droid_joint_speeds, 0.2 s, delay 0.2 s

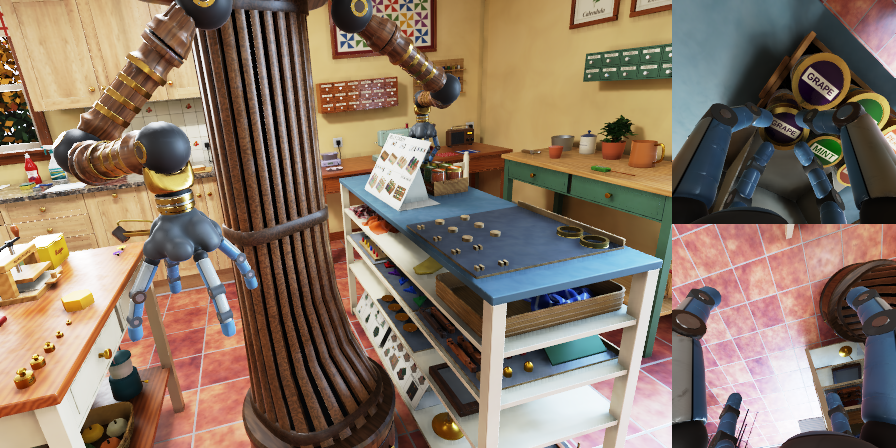R joints -62 -48 69 122 45 -98 -81, 376 -507 154, 0 0 -100, 0 100 0, 195, tips 0 -110 179, 109 0 179, 0 109 179, -109 0 179. L joints 67 54 83 76 -53 -87 91, -118 876 133, 0 0 -100, 61 79 0, 47, tips 0 33 178, 33 0 178, 0 -33 178, -33 0 178. Torso joints 642. Base. Camera 1030 -733 505, -71 62 -33, 68 73 -9

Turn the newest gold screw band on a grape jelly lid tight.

[0.00, 0.00, 0.00, 0.00, 0.00, 0.00, 0.00, 0.00, 0.000, 0.000, 0.000, 0.000, 0.000, 0.000, 0.000, 0.000, 0.000, 0.000, 0.000, 0.000, 0.10, -0.22, -0.38, -0.03, 0.28, -0.20, -1.72, 0.72, 0.000, 0.000, 0.000, 0.000, 0.000, 0.000, 0.000, 0.000, 0.000, -0.006, 0.001, 0.000, 0.000, 0.000, 0.000, 0.00]
